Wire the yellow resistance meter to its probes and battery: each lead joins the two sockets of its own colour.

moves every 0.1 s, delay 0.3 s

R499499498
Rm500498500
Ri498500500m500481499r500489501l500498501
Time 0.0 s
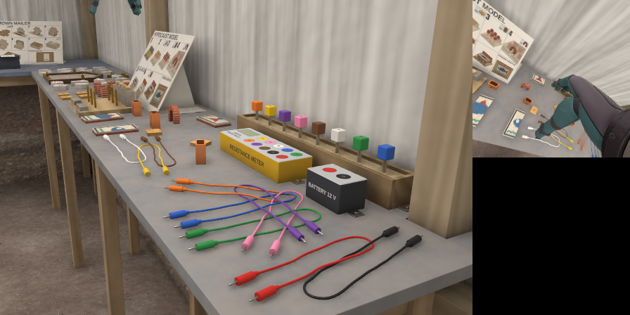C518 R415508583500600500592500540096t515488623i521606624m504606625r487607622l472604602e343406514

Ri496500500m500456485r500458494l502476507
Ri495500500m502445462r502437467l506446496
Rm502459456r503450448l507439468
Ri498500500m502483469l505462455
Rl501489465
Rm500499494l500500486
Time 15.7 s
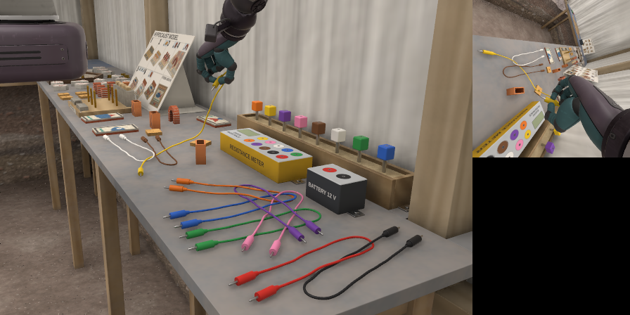C518 R497547509531588537427497568000t518539605i519559607m506545562r490543556l478542551e489454401

R531528519513530479500e523524535
R527537516511528480500
R518541510508521482500
R509539505505513486500
R501527502
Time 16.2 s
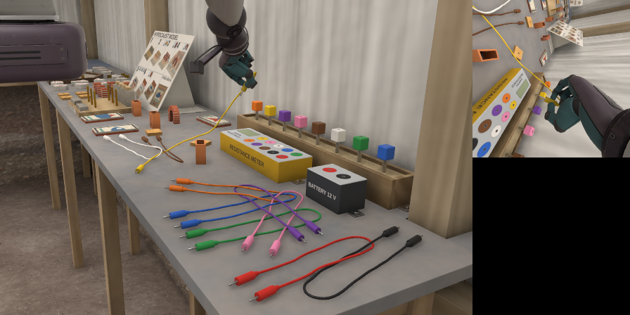C518 R512552517564569534458495590000t518539605i519559607m506545562r490543556l478542551e495461409

R498515501501502495500t503517489i503484490
Rt502513492i502488493m500500499r500501499l500500499
Rt501509496i501492496
Rt501508496
hold
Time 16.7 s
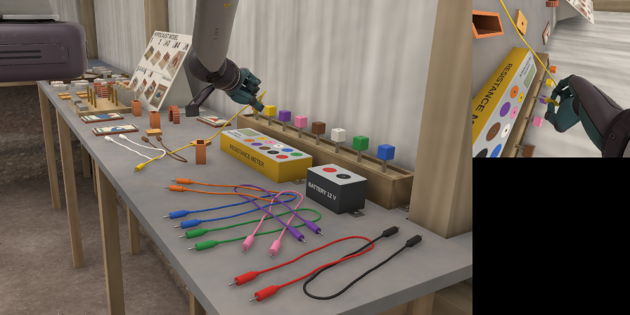C518 R516563519578556527471495596000t519539605i518559607m506545562r490543556l478542551e499474415

Rm500500501
hold
hold
R498499500
hold
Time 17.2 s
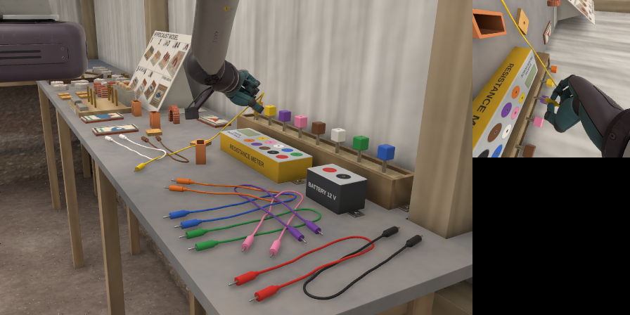C518 R516564519579556526471495596000t519538606i518559607m506545562r490543555l478542550e499474415

hold
hold
R501505500500500495500
R504511501500500490500
R506517502500500486500e505528507
R507519502500500484500e504534508
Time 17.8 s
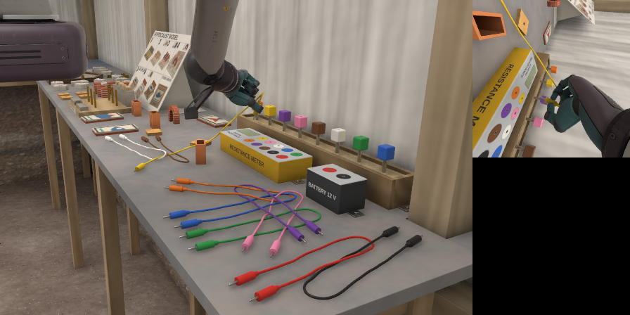C518 R516564519579555526471495596000t519538606i518559607m506545562r490543555l478542550e499474415

R507519501500500484500
R505517501500499485500
R503510501
R501505500500500494500
R500501500500500498500
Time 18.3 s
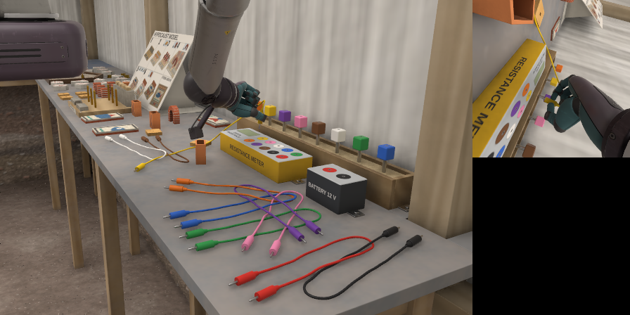C518 R519571520589537527471501596000t519538606i518559607m506545562r490543555l478542550e501487419

hold
hold
hold
hold
R500499499
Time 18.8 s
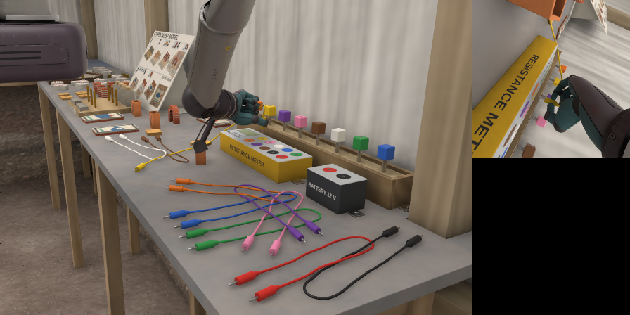C518 R520572520590533527470503595000t519538606i518559607m506545562r490543555l478542550e501489420

hold
hold
R500503499
R500507499501501500500
R500511499
R500512499
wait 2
R499501500
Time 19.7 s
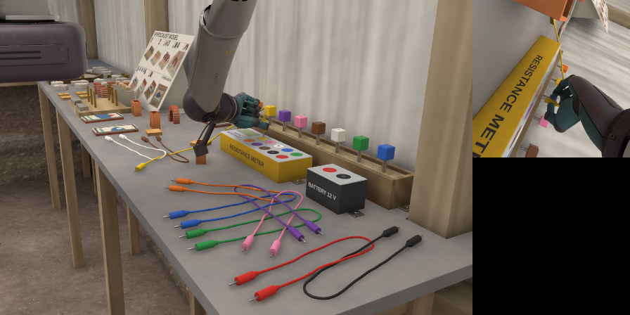C518 R520575520591533527471502596000t519538606i518559607m506545562r490543555l478542550e501491420

Rt501511494i502490495l501500501
Rt501513492i502489493
Rt502515491i503487492
R500503499t503519487i504482488
R500507498t504521485i505480486
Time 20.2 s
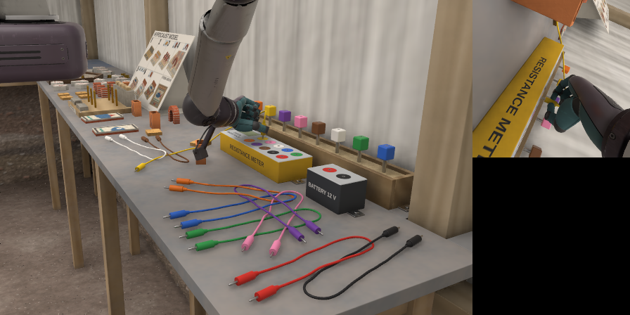C518 R520576520591533527471502596000t518538606i518559607m506545562r490544555l478542551e501492421

R500511497e499510498
R499513497t504522485e499511498
R499514496e498514499
R500514496
R500513496
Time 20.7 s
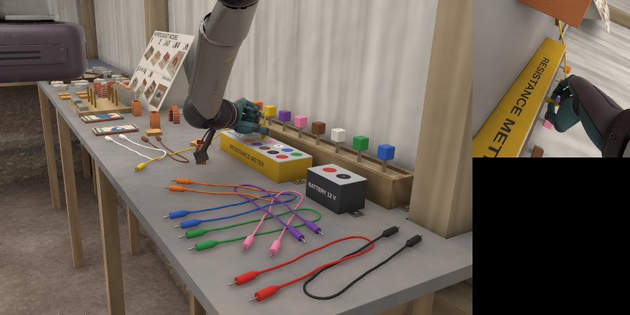C518 R520578519591533527471502596000t518539605i518559607m506545562r490544555l478542551e501494420

hold
R500508498
R499502500t506520486i505478486
R499500502
R499499501
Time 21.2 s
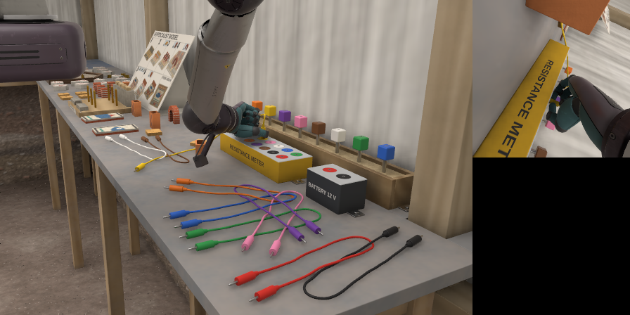C518 R520579519591533527471501596000t515540604i518560607m506545562r490544555l478542551e501496420

R499500501
hold
hold
Rt502511494i502488494
R497500500t499500500i500499500
R489493497499500501500t500498500i500502500
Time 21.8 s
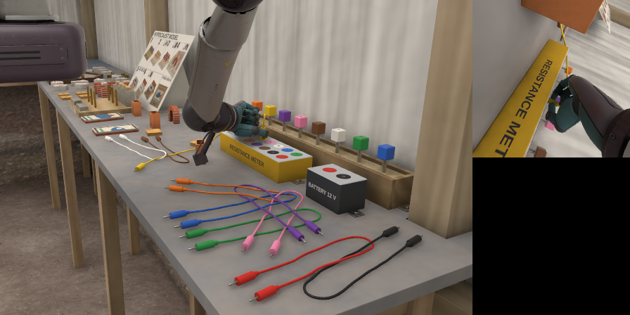C518 R520579519591533527471502596000t517539605i518559607m506545562r490544555l478542551e501495421

R480484494499499504500t500496500i499504500e500484492
R475467488497497512500t501493501i500505500m500499503r500499502l500499501
R477455483494493521500t501493502m500499506r500497504l501498505e492432473
R486454476491486526500t501495501i500502500r500498504l500499503e483421456
R494462471490479527500m500500506r500499507l501499505e473438440
R501473466488475524500m500500506r500499505l501499504
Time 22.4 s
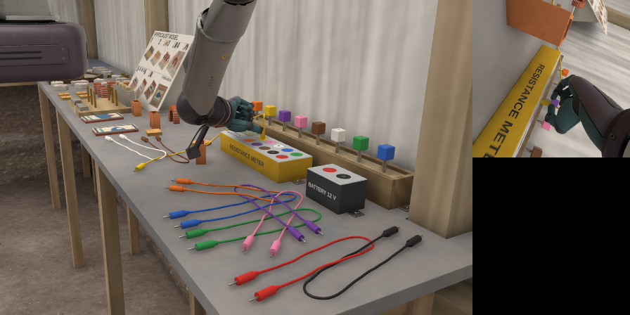C518 R514573517587540528469501595006t517533606i518564608m506545564r490543557l478541552e500484417

R508481463486474520500m500499505r500499505
R512485459485473518500r500500502l500500502e471531437
R515486457483471518500r500500502l500500502
R515486454482470518500
R515487453481469517500
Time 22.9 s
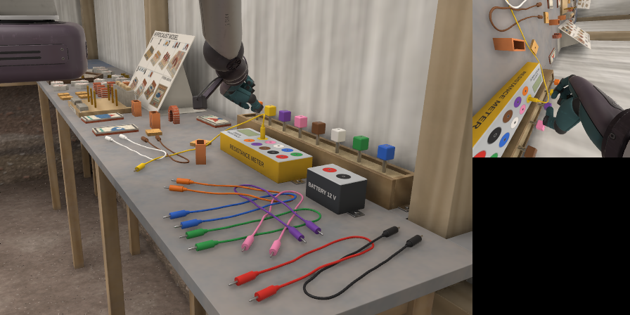C518 R512561507558571540442501581009t517530606i518565608m506543573r490540565l479539558e489472391

R515489450479470516500
R516492447476471515500
R517495444474472513500
R518497441472472511500
R519499439471473509500e518489541
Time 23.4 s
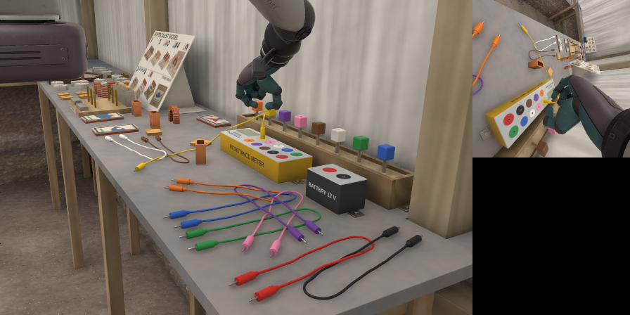C518 R517557485519592533411502546009t517530606i518565608m506543574r490540566l479539560e489474390

R519501437470473507500e516492540
R519508436469473505500e514497538
R520516434469473502500e513503535
R519529435471475500500e512510531
R518542438474477498500e512520527
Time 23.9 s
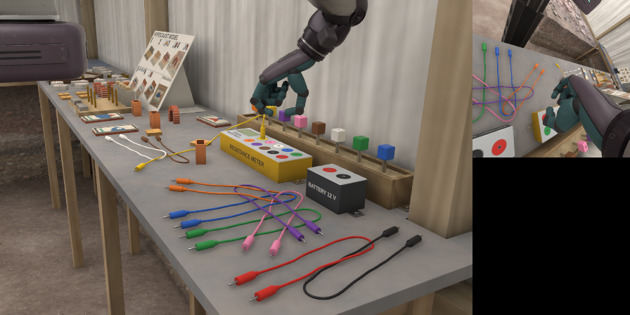C518 R524558459501600498400501508009t517530606i518565608m506543574r490540566l479539560e496469405

R515554447476479497500e511528526
R511563457478480496500e510535527
R507562469481482495500e509538527
R504554479485485495500
R502538487490490496500
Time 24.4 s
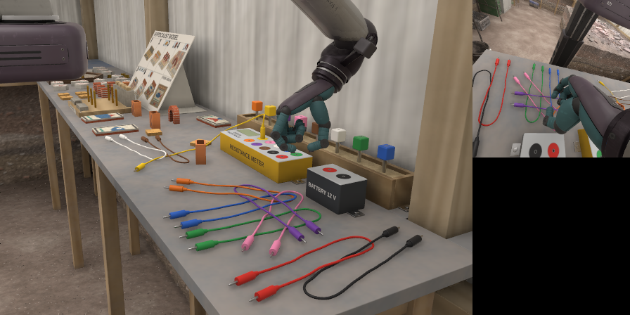C518 R532572436508594467402500478009t517530606i518565608m506543574r490540566l479539560e500477416

R500521493
hold
hold
hold
R499500500
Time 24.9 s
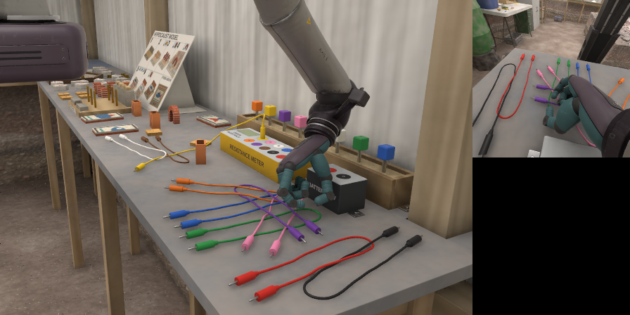C518 R534589428519586453407500462009t517530606i518565608m506543574r490540566l479539560e502486423

hold
hold
R499500500
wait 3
R499503494500497500500
R500506488500495500500
R501509482500493500500
R502511481500493500500
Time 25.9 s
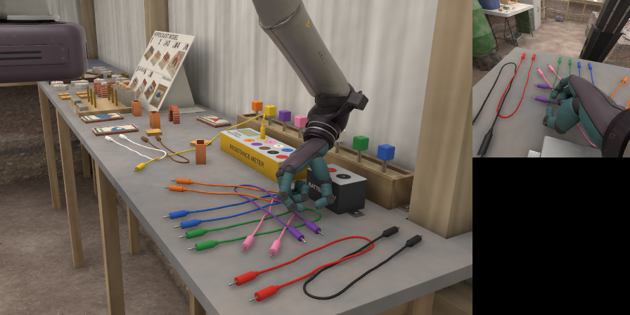C518 R534590428520586454408500462009t517530606i518565608m506543574r490540566l479539560e502487423

R502512487
R503512493500497500500
R502509498
hold
hold
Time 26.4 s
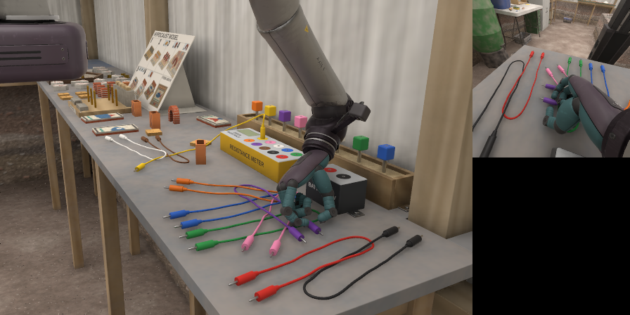C518 R535595422523586455411500454009t517530606i518565608m506543574r490540566l479539560e501488421

hold
R500502500500500500500
hold
hold
Rt500499501
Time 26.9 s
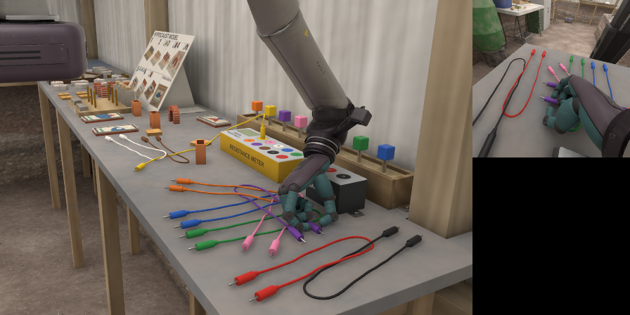C518 R535596422523587456411500454009t518530606i518565608m506543574r490540566l479539560e501489421

Rt500502501i500497501
Rt500504500i500495500
hold
Rt499503500i500495500
Ri500495500
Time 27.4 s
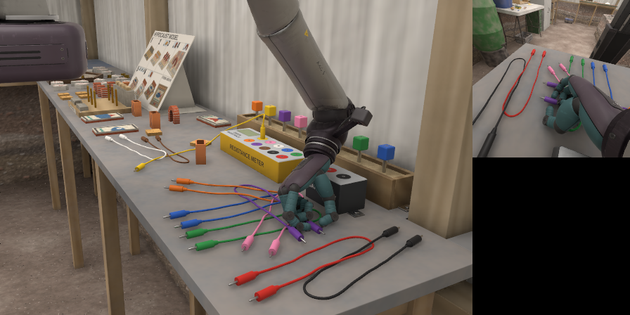C518 R535596422523587456411500454005t518532606i518562608m506543574r490540566l479539560e501489421

Rt499502500
Rt499499499i500498499
Rt501508496i502491495m500500498r500500498l500500498
Rt502516491i504484490m500500497r500500497
Rt502520489i504482488m500500497l501500497
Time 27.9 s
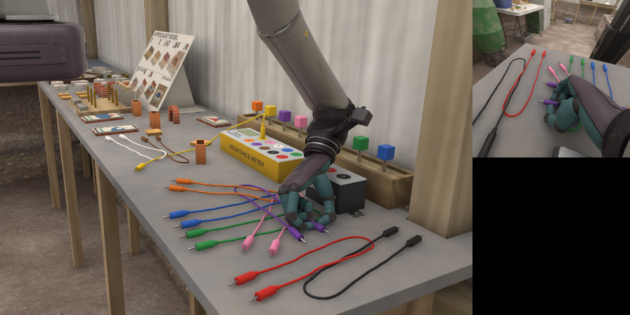C518 R535596422523587456411499454001t518534606i518558607m506543574r490540566l479539560e501489421

Rt502520488i504482488m500500497r500500497
R500495500500500499500m500500497r500500497l501501497
R500488500501500500500t502520488i504481488m500500497r500500497
R500479500504500501500m500500497r500500497l500500498e498484488
R499473499507500503500t502517489i504483489m500500497r500500497l500500498
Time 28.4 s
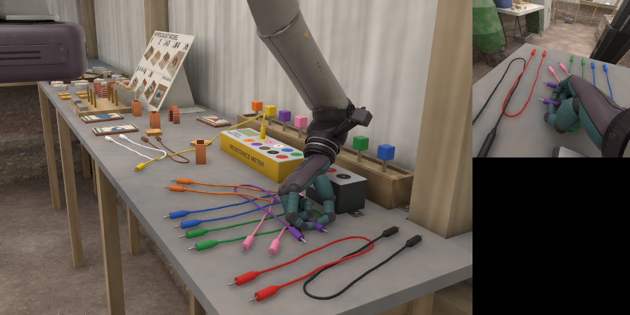C518 R535595422523587456412500453000t518536606i519556607m506543569r490541562l479540556e501489421

R498477499507500503500t501513492i503487492m500500497l500500498
Rt500509495i502491495m500500497r500501497l500501498
Rm500501498l500501498
Rr500501497l500501498
hold
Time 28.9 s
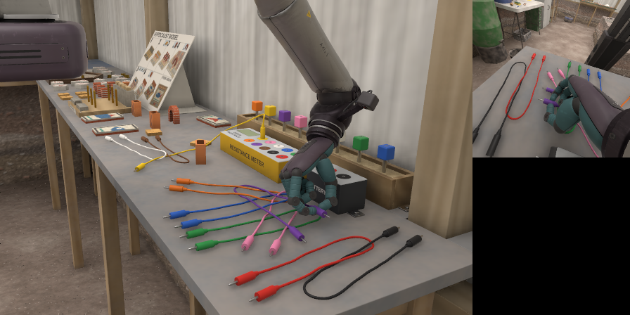C518 R535588422520591463412500453000t518535606i519556608m506543564r490541558l478541553e500482416

R499499500
R499495500t501510495m500501499r500502499
R499485500
R499473500
R499460500
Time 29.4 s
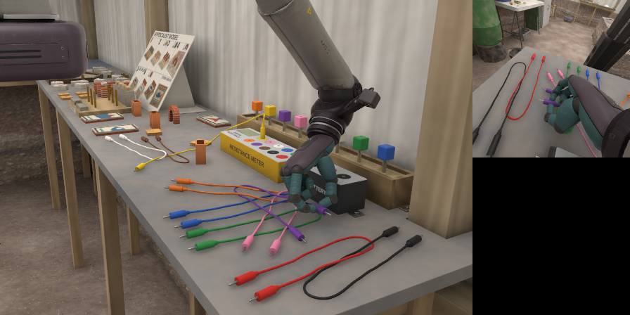C518 R535587422520591463412500453000t518535606i519556608m506545563r490543556l478541551e500481416

R499451500e493467491
R499445500e491464490
R499446499
R499451500
R499462499
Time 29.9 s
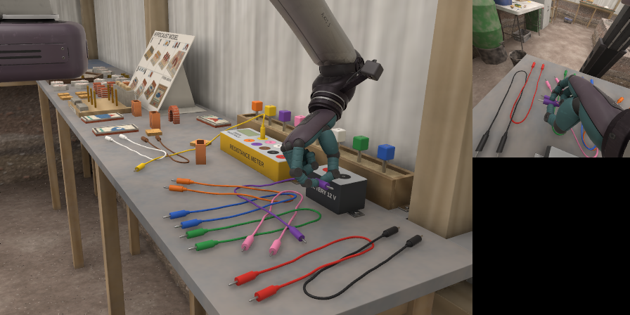C518 R535572422520591463412500453000t518535606i519556608m506545562r490543556l478541551e498470413

R499477500
hold
hold
hold
hold
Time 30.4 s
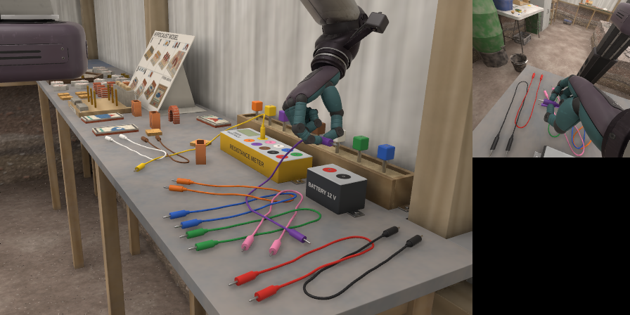C518 R535558422520591463412500453000t518535606i519556608m506545562r490543556l478541551e495460411

hold
hold
hold
hold
R498486504504504503500
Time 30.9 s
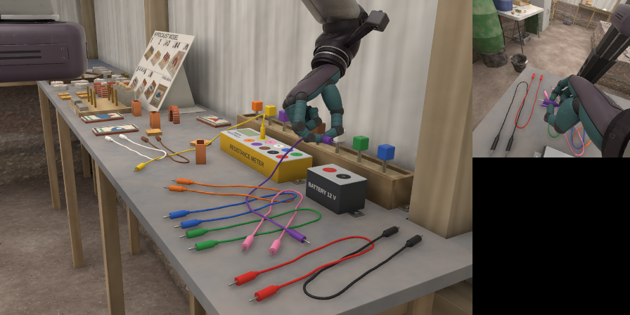C518 R536557422520591463412500453000t518535606i519556608m506545562r490543556l478541551e495460411

R497473509509508504500
R496463513511517501500e490486486
R495462514511525496500e488485483
R496467514507531490500t502512493i501489493e488485485
R496472514503535486500t503514492i502487492e488483488
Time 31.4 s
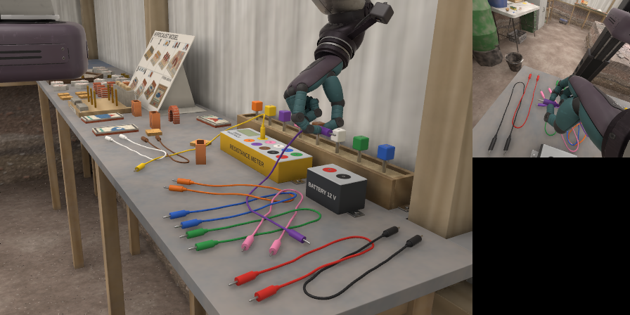C518 R535551425515594468408501461000t518535606i519556608m506545562r490543556l478541551e493457409

R496478514499536484500t503516490i502485490
R496480513496536484500t502512493i499489493l500501499
R496482512494536485500t501510495i501491495
R497484511492537486500
R497485511490538487500
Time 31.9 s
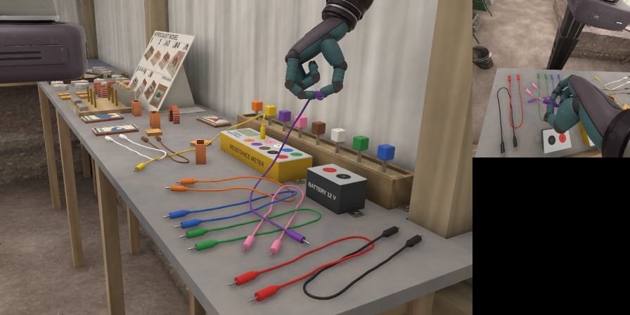C518 R534540430516592464402520507000t519535606i520556608m506545562r490543556l478542551e488450405

R497486512489538488500
R496486512488538490500e497488509
R496486512488539492500
R496487512489539494500
R496487513489540496500
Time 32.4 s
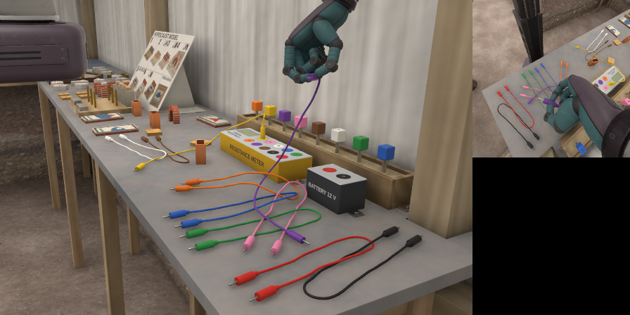C518 R532533434508583445424541550000t519535606i519556608m506545562r490543555l478542550e485442407

R496488513490540498500
R496488514491541499500
R496489514493541500500
R496489514494541501500e499498501
R495490515495541502500e498498498
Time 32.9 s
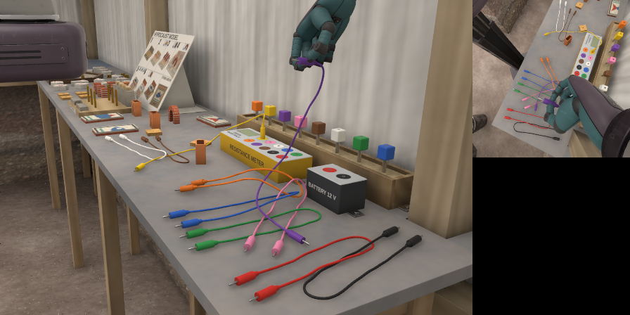C518 R530528440474573437468555577000t519535606i519556608m506545562r490543555l478542550e485439412

R495491514496541503500
R494492515496542504500
R494492516495542505500
R493493517494542507500
R493493517494542509500
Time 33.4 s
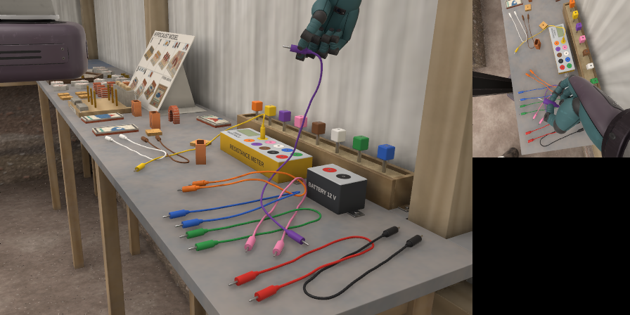C518 R527524446442568455509560579000t519535606i519556608m506545562r490543555l478542550e484438411

R493494518493542511500
R493495518493542513500
R492496519493542515500e496495500
R492496520493542517500e496496499
R492497520493542520500e497497499
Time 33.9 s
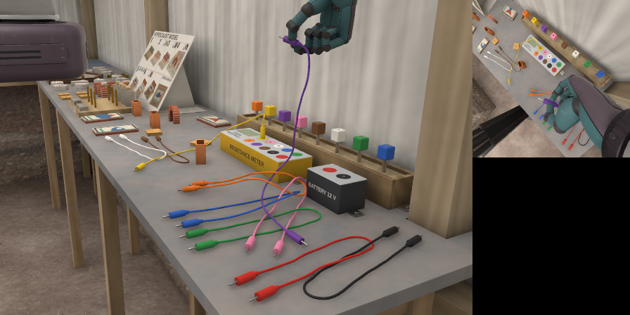C518 R523521456416554497544572553000t519535606i519556608m506545562r490543555l478542550e482434412

R492497522493538521500e499498502
R491497527490523521500
R490497532487504518500
R491498532486481511500
R493498528487463504500
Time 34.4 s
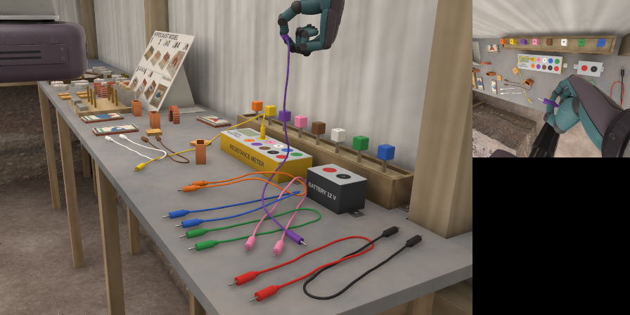C518 R520519465413534535543587523000t519535606i519556608m506545562r490543555l478542550e481433413

R494498522490452498500
R495498518492447495500t502511494l500500501
R495498515494446492500t502513493i503488493
R496498513495446491500i502489494
R496498512496446490500i502488493e492492537
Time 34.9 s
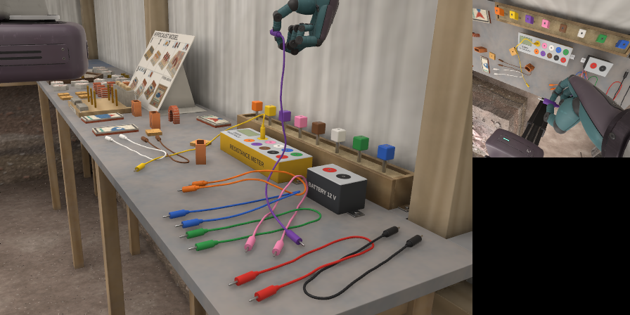C518 R517519474408532479527593524000t519535606i519556608m506545562r490543556l478542550e489439433

R496498511497446489500t501510495i502491495e487487530
R496498511499446489500t501511494i501490494e483481522
R496499510500447488500t501510495e479476515
R496498509502447488500t501512493i501489493
R495498508503447488500t502514492i503487492
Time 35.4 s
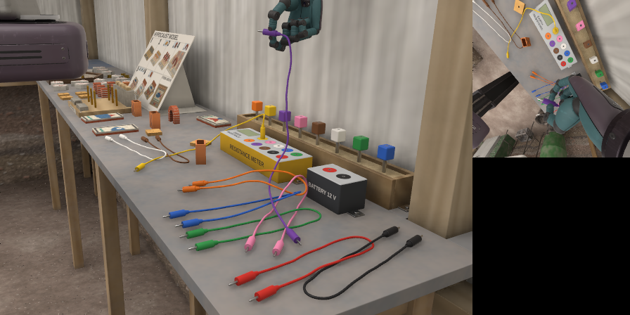C518 R518519477448539425518592535000t519535606i519556608m506545562r490543556l478542551e485436448

R495498508504447488500t502516490i502485490
R495499507505448487500t502518489i500483488
R495499507506448487500t502520488i503482488e468468482
R495500506507449488500t502520487i504481486e467470476
R495500506509449489500e466472472
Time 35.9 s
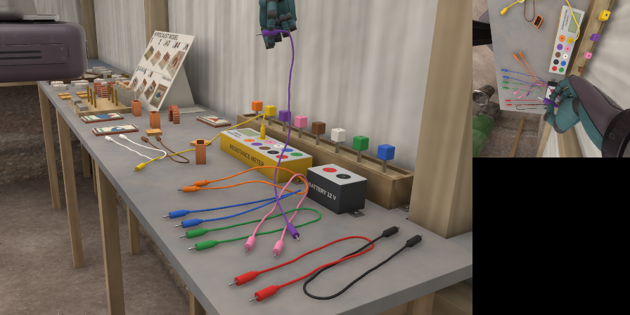C518 R519518481527546415500588548000t519536606i519556608m506545562r490543556l478542551e474423448

R495500505510449489500e464473470
R495500505512449490500
R495501505513450490500
R495502506513453492500
R494503506513457494500e483494469
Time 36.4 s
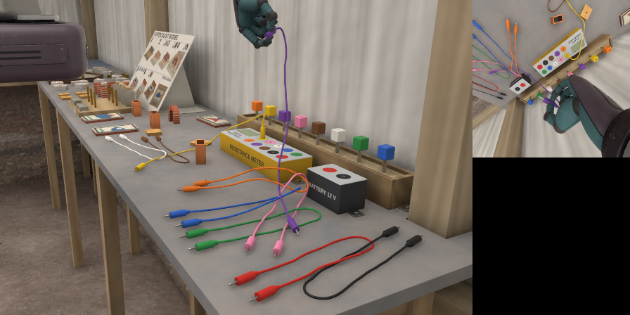C518 R520519485582545464477583551000t519536606i519556608m506545562r490543556l478542551e459411437

R494504505514459496500e503507452
R494505504515459497500e519522431
R495505504516458497500
R497505505518456498500
R498506507521456500500
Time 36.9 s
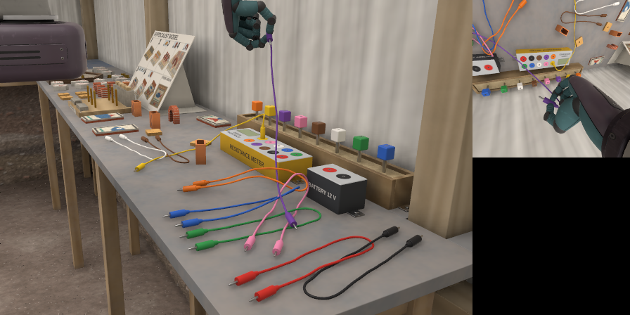C518 R519520490590539520456577546000t519536606i519556608m506545562r490543556l478542551e455409421

R497510509522456504500
R496516510522460509500e542548478
R495526512519469517500t502519488e548548498
R495535514514482524500t502517489i504483488e548544514
R494542516505498530500t501513493i503487492l501500499e542535526
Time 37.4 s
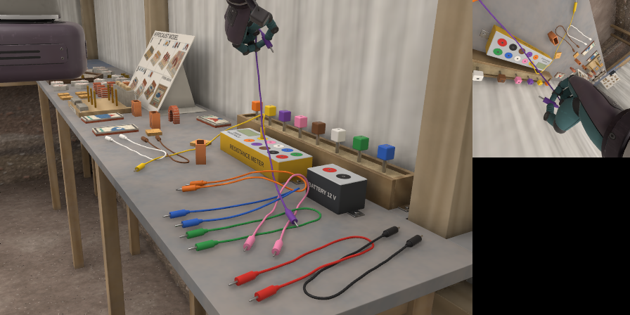C518 R517523496558526577430564531000t519536606i519556608m506545562r490543556l478542551e468426399

R494544517498510534500t500508496i502491495m500500499r499500499e534527528
R494545516493516535500i502491494e529525528
R495546515493517536500
R496550514494515535500t501509495m500500501l500500501
R496551512497513532500
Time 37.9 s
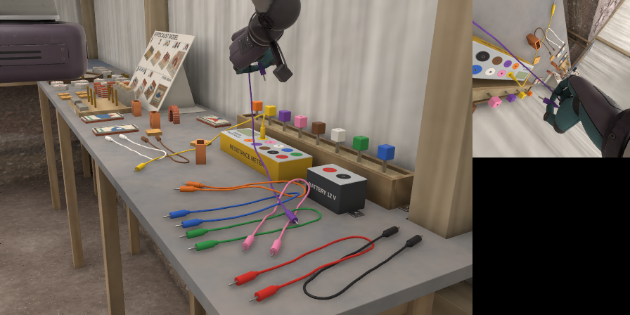C518 R514542503541542581409523534000t519536606i519556608m506545562r490543555l478542550e485441407

R496548509500509522500
R497539505503506511500e517545499
R498525502
hold
hold
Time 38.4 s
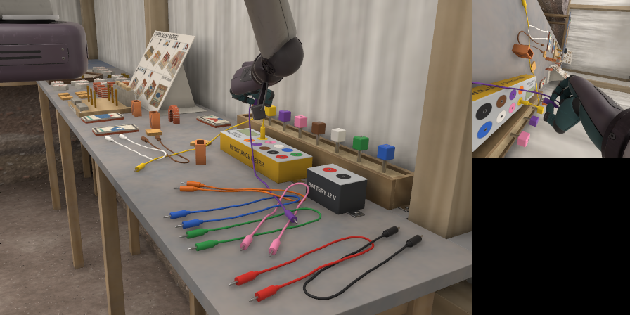C518 R513561507535557574412493546000t519536606i519556608m506545563r489543555l478542551e495457415

hold
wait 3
R499498499
hold
hold
hold
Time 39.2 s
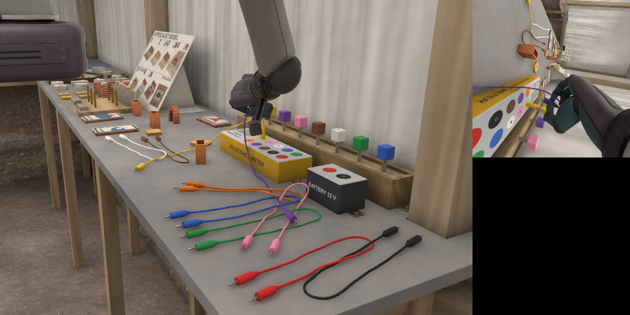C518 R513564507535556575412492547000t519536606i519556608m506545563r489543555l478542551e496461413

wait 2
R499505501505500495500
R500511503509500490500
R500516504513501486500
R501518504514501484500
R500518504514500484500
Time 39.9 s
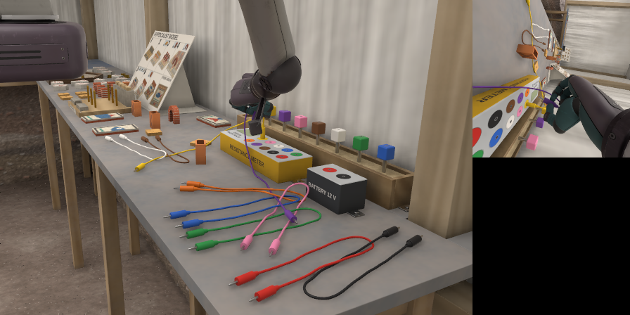C518 R513564507537554576412493547000t519536606i519556608m506545563r489543555l478542551e496465411

R500517504513500485500e497548480
R500511503509499489500e498535485
R500506501505500494500e498519493
Re499507497
Rt499509496i502490494r500500501
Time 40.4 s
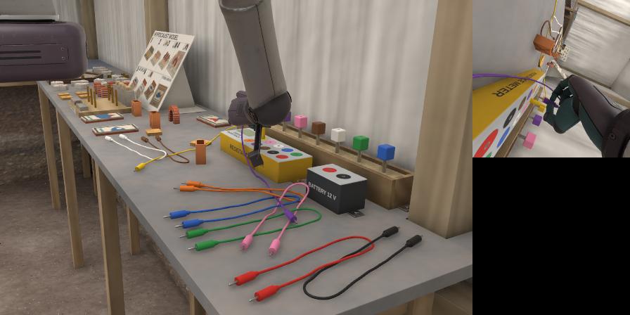C518 R514571509546528584412503547000t519536606i519556608m506545563r489543555l478542551e496483402

hold
hold
R499499500
hold
hold
